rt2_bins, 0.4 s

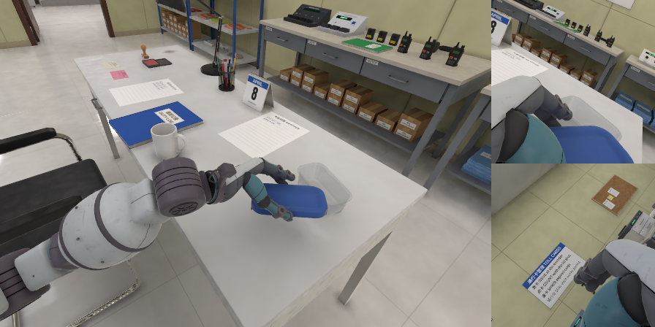R 743 -132 1160, 84 52 12, 49 -84 25, 119, tips 21 -14 152, 30 130 154, 6 130 155. L 776 303 863, 57 -57 -58, -73 -69 -4, 94, tips 28 -11 154, 30 -130 154, 4 -121 155. Camera 449 34 1294, 48 61 -63, 81 -59 4

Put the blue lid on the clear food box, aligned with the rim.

0 128 128 128 128 128 128 0 128 128 128 128 128 128 128 128 128 159 136 136 121 126 71 86 128 128 128 128 128 128 128 128 128
